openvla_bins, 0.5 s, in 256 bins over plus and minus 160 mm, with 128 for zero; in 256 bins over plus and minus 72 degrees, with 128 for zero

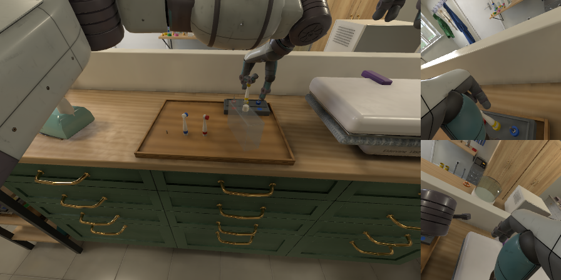R 349 -231 306, 0 76 65, 31 -61 73, 119, tips 21 -14 152, 30 130 154, 6 130 155. L 153 -181 600, -4 73 68, 59 57 -58, 41, tips 22 -15 154, 21 -100 154, 9 -54 95. Camera 342, 0 -76 -64

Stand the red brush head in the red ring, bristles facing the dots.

128 128 128 128 128 128 255 128 128 128 128 128 128 128 128 128 100 119 79 127 118 119 55 128 118 128 129 138 128 128 129 123
